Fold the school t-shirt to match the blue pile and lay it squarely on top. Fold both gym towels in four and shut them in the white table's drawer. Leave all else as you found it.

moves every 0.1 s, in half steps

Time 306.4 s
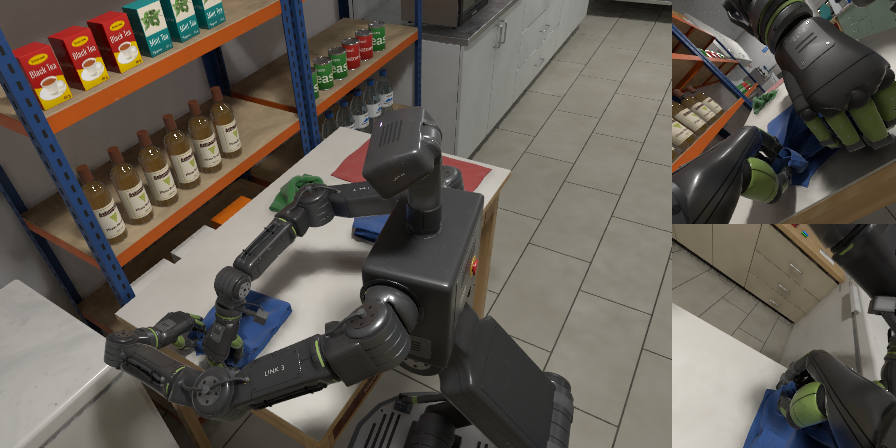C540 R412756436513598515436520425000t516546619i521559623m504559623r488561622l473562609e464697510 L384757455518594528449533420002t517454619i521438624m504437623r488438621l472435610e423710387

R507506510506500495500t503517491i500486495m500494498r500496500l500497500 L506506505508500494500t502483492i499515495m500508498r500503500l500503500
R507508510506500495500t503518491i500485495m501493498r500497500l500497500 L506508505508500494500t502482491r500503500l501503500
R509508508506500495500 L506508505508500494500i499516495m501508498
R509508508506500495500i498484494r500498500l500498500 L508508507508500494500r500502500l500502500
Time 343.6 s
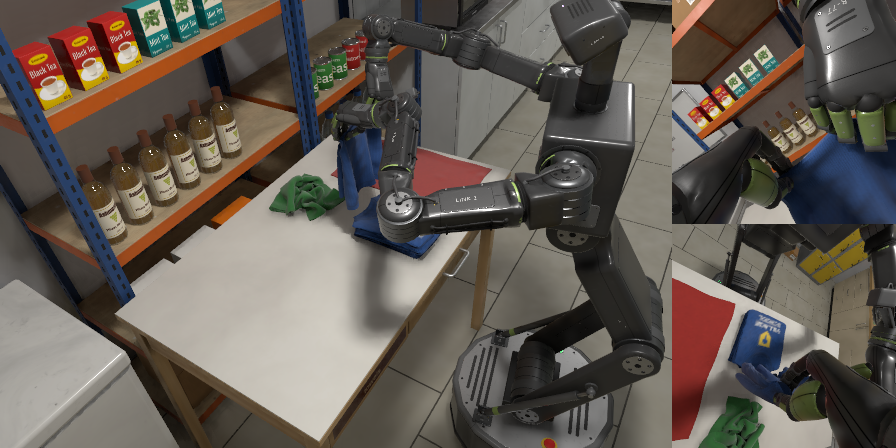C540 R504674583457588523540540418003t518543624i520561625m505561624r487556621l472557610e578649609 L485675555459586529574550455001t512467623i522452625m505450627r488452622l472452609e514666455

hold
hold
hold
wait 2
R497498502 L496500501
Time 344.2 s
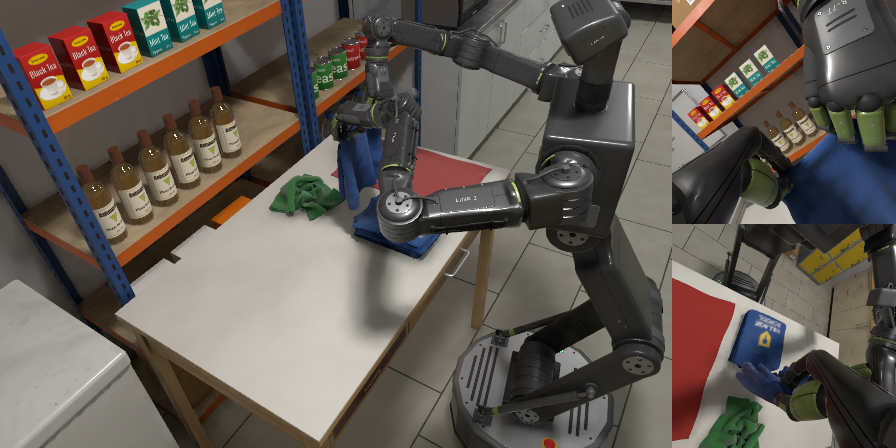C540 R504674583457588523540540418003t518543624i520561625m505561624r487556621l472557610e578649609 L485675555459586529574550455001t512467623i522452625m505450627r488452622l472452609e514666455

R489500506 L489504506
R486504508 L485506506
R485506506 L484506505
R485508506 L485508506
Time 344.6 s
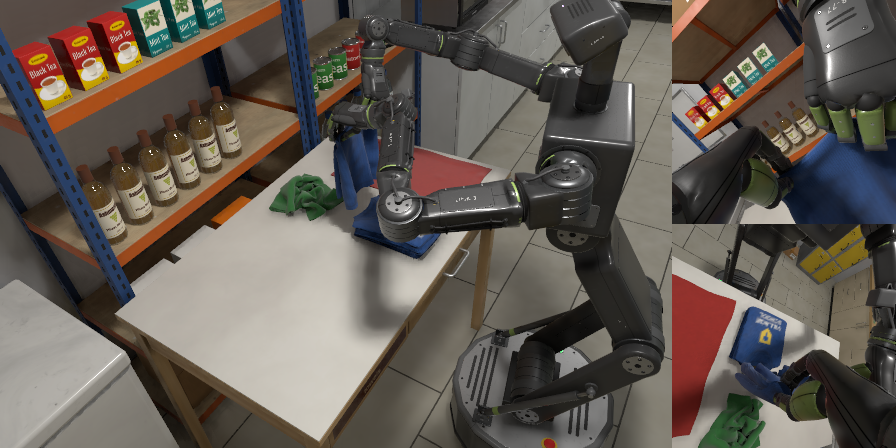C540 R501675584458588522540540418003t518543624i520561625m505561624r487556621l472557610e576648607 L482676557459586529573550455001t512467623i522452625m505450627r488452622l472452609e514667456

R485508506 L485510506
R485512506 L486512505500500500500
R486514505 L485512504
R491514504 L490516503
